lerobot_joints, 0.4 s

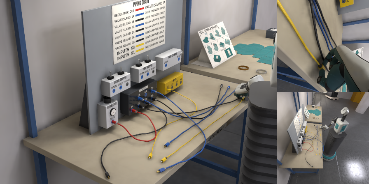R joints -50 41 114 -28 -62 58, 172 -495 5, -21 -54 -81, 93 -36 0, 3, tips 17 34 106, 18 59 107, 7 44 63, -11 42 56, -22 42 51. Torso joints 414. Base. Camera 175 1663 963, 27 -88 -40, -96 -29 -1
{"j1.pos": -50.3, "j2.pos": 41.5, "j3.pos": 114.2, "j4.pos": -28.4, "j5.pos": -62.0, "j6.pos": 57.6, "grip.pos": 3, "thumb_x.pos": 17.5, "thumb_y.pos": 33.6, "thumb_z.pos": 106.3, "index_x.pos": 18.3, "index_y.pos": 59.1, "index_z.pos": 107.2, "middle_x.pos": 6.5, "middle_y.pos": 44.5, "middle_z.pos": 62.8, "ring_x.pos": -10.6, "ring_y.pos": 42.4, "ring_z.pos": 56.2, "little_x.pos": -22.0, "little_y.pos": 41.6, "little_z.pos": 51.5, "t1.pos": 414.0, "forward.pos": 0.0, "left.pos": 0.0, "turn_left.pos": 0.0}

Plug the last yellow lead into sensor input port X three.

{"j1.pos": -56.0, "j2.pos": 49.5, "j3.pos": 112.5, "j4.pos": -27.1, "j5.pos": -60.6, "j6.pos": 67.8, "grip.pos": 0, "thumb_x.pos": 17.9, "thumb_y.pos": 37.1, "thumb_z.pos": 104.3, "index_x.pos": 18.8, "index_y.pos": 55.6, "index_z.pos": 105.2, "middle_x.pos": 6.5, "middle_y.pos": 44.0, "middle_z.pos": 65.8, "ring_x.pos": -10.3, "ring_y.pos": 42.3, "ring_z.pos": 56.1, "little_x.pos": -21.2, "little_y.pos": 40.7, "little_z.pos": 52.3, "t1.pos": 414.0, "forward.pos": 0.0, "left.pos": -0.2, "turn_left.pos": 0.0}
